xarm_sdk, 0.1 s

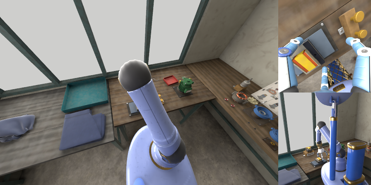R 443 28 73, 4 -23 -97, -78 -61 12, 125, tips 0 -71 147, 61 35 147, -61 35 147. Base. Camera 15 143 755, 61 -7 -79, -11 -99 0
arm.set_servo_cartesian([442.6, 28.1, 72.7, 173.1, -12.0, -50.5])
arm.set_gripper_position(749)
arm.move_thumb(0.0, -70.6, 147.0)
arm.move_index(61.1, 35.4, 146.8)
arm.move_middle(-60.9, 35.4, 146.7)
base.move(0.0, 0.0, 0.0)

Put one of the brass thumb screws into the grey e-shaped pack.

arm.set_servo_cartesian([443.1, 22.3, 90.4, 172.5, -10.5, -43.4])
arm.set_gripper_position(625)
arm.move_thumb(0.0, -60.6, 147.0)
arm.move_index(51.2, 29.4, 146.8)
arm.move_middle(-50.9, 29.4, 146.8)
base.move(-0.2, 0.0, 0.0)
